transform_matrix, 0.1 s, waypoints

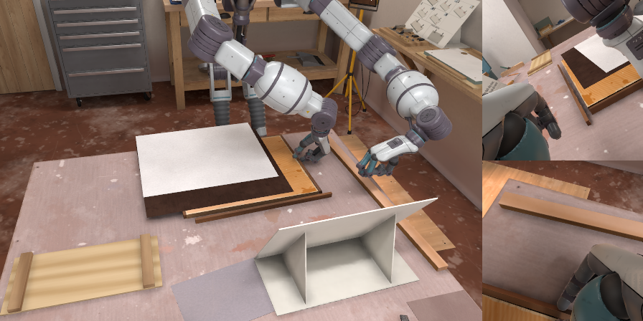R 586 90 793, -33 -55 -77, 1 81 -59, 5, tips 21 39 153, 24 76 155, 9 54 93. L 837 240 861, -6 -15 -99, -8 99 -14, 19, tips 24 -30 133, 25 -86 136, 9 -54 92. Base. Camera 1782 -453 1678, -79 20 -57, 24 97 2
right matrix: -0.944 0.006 -0.329 0.586 0.198 0.809 -0.554 0.090 0.262 -0.588 -0.765 0.793; gripper: 0.005; thumb: 0.021 0.039 0.153; index: 0.024 0.076 0.155; middle: 0.009 0.054 0.093
left matrix: -0.995 -0.076 -0.063 0.837 -0.066 0.987 -0.146 0.240 0.074 -0.141 -0.987 0.861; gripper: 0.019; thumb: 0.024 -0.030 0.133; index: 0.025 -0.086 0.136; middle: 0.009 -0.054 0.092
base: 0.000 0.000 0.000

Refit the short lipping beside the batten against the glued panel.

right matrix: -0.944 0.014 -0.329 0.585 0.202 0.813 -0.547 0.089 0.260 -0.583 -0.770 0.793; gripper: 0.006; index: 0.023 0.075 0.155
left matrix: -0.995 -0.075 -0.061 0.837 -0.065 0.986 -0.152 0.240 0.072 -0.147 -0.987 0.861; gripper: 0.021; thumb: 0.024 -0.030 0.134
base: -0.001 0.000 0.000
